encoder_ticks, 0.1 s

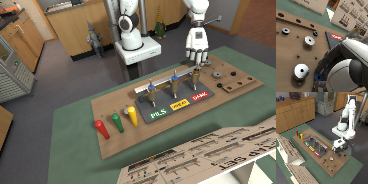R joints -45 14 122 -67 55 100, 493 258 32, 0 0 -100, 85 -53 0, 18, tips 21 46 177, 34 86 178, 9 85 178, -14 57 90, -30 56 81. Torso joints 462. Base. Camera 1019 -262 518, -69 16 -70, 36 92 -14
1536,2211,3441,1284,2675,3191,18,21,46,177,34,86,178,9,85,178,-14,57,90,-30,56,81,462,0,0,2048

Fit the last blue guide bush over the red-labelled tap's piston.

1536,2212,3441,1282,2675,3193,4,22,50,176,33,83,178,9,84,177,-14,58,87,-30,57,79,462,0,0,2048
